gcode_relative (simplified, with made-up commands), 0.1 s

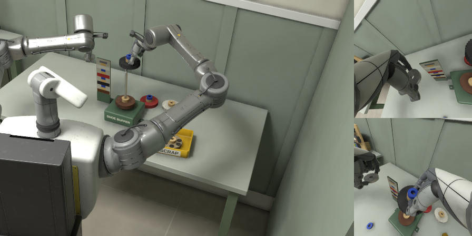R 688 -151 1051, -4 46 -89, 100 7 -1, 16, tips 16 27 122, 18 71 124, 7 49 68, -11 47 60. L 704 28 1028, 0 0 -100, -98 -20 0, 26, tips 15 -21 122, 17 -78 124, 7 -49 68, -11 -47 60. Base. Camera -850 -347 1929, 80 -2 -60, 5 -99 10

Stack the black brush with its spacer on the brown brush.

T1 G91 G1 X0.4 Y1.6 Z0.2 A0.0 B0.0 C0.0 S1.1
T2 G91 G1 X0.0 Y0.0 Z0.0 A0.0 B0.0 C0.0 S11.7
